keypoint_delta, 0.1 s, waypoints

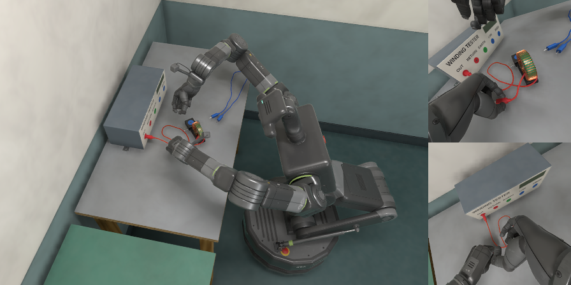R -134 1063 881, -19 67 -72, -49 57 66, 13, tips 17 27 107, 17 67 108, 6 43 74, -10 40 66, -21 39 60. L -113 1213 803, 16 98 14, 60 2 -80, 0, tips 13 -36 124, 21 -56 126, 6 -45 63, -10 -43 56, -22 -42 51. Base. Camera 2056, 1 82 58, 100 -1 0

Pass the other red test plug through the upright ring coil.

R499500500500502502504497496t500499500i500500500m500500500r500500499l501500499 L493508498484504478478504485t504481493i498521490m500500500r500500500l500500500 B500500500
